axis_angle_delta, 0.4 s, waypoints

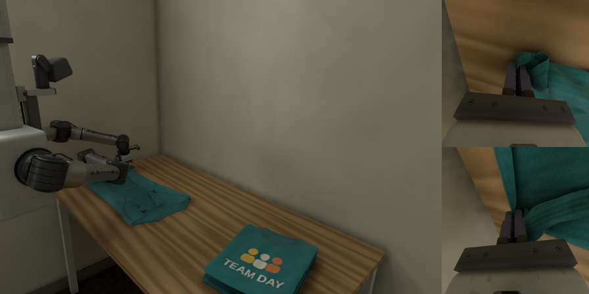R 447 314 29, 18 54 -83, -14 -82 -56, 3. L 680 277 27, 16 20 -97, -16 -96 -23, 5. Base. Camera -346 -1194 690, 77 57 -29, 60 -80 3

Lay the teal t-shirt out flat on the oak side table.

right position: 0.2 1.1 0.0; rotation: 0.82 -0.53 -0.21 1.5; gripper: 3.0
left position: 0.3 1.2 -0.4; rotation: 0.63 0.76 0.16 2.8; gripper: 3.0
base: 0.0 0.0 -0.1
